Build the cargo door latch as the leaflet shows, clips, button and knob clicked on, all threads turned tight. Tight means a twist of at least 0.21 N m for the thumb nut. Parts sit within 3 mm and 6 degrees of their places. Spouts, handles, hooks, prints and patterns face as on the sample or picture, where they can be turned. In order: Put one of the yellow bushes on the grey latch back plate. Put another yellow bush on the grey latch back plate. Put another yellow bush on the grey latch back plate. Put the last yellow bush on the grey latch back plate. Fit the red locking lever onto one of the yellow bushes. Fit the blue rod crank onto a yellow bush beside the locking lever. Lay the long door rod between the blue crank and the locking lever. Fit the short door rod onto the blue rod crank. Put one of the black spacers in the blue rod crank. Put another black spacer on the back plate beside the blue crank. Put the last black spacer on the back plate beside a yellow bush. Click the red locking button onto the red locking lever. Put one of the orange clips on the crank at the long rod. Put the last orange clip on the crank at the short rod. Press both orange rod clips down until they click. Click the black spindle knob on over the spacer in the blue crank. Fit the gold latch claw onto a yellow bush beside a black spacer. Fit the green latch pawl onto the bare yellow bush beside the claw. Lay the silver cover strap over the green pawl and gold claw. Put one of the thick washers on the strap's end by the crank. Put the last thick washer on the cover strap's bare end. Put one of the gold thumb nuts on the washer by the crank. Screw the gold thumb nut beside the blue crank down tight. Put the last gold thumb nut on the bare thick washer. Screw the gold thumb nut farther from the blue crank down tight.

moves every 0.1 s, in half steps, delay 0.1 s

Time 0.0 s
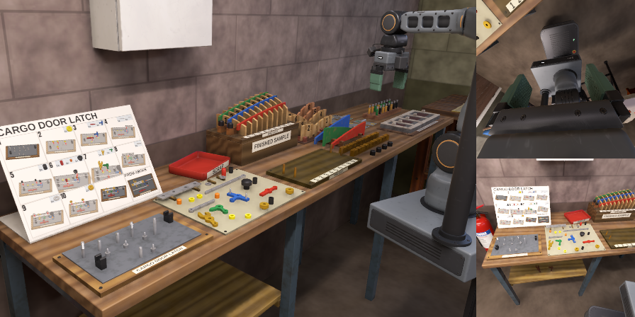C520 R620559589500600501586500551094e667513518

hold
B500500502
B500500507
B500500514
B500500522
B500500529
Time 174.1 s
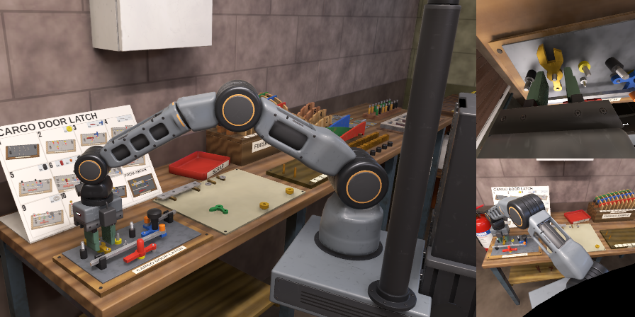C520 R426633470499600500564500577030e504549473

R511448510500496500500
R519460519500492500534
R530468531500486500500
R544474543500480500500
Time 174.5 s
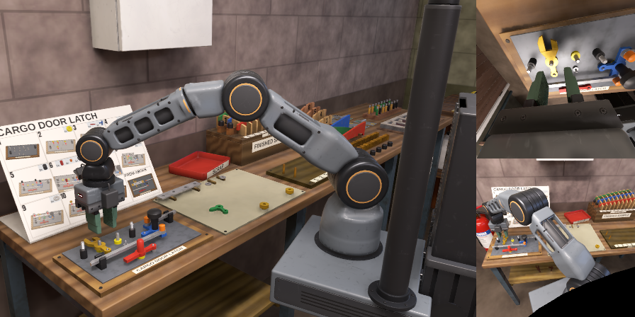C520 R429623473499600500560500580030e509542475

R557482555500474500500
R564488562500468500500
R565494564500466500500
R566498562500464500500
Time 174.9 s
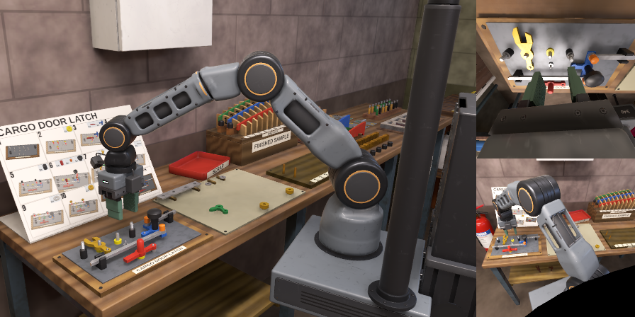C520 R441619484499600500543501590049e519532480

R562500560500462498500
R558500557500462498500
R557500555500462500500
R559500555500462500500
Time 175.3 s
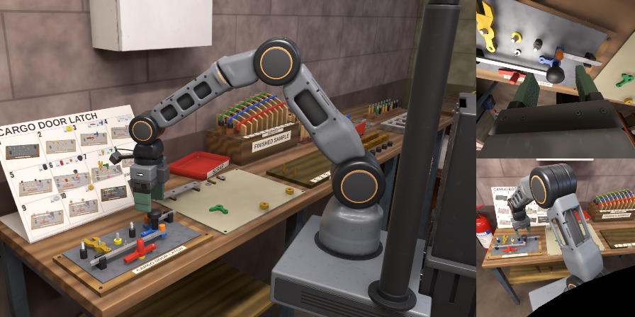C520 R454620497499600500517500599064e527526485

R557498555502464498500
R557500555502462498500
R557500555500462500500
R557500555500464500500
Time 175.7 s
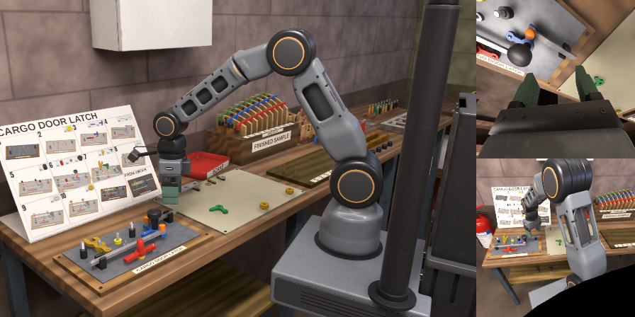C520 R466620508499600500490500599064e534522488

R558500557500462500500
R560500557500462498500
R564502562502462498500
R562508560502466500500
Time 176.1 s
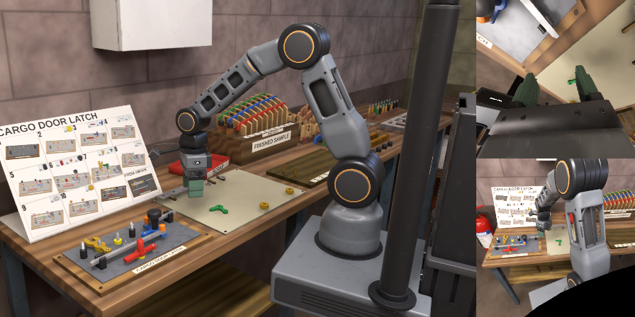C520 R478620520499600500464500593064e541520491

R559512555500470500500
R550520548500476498500
R541528540500480498500
R530536529500484500500
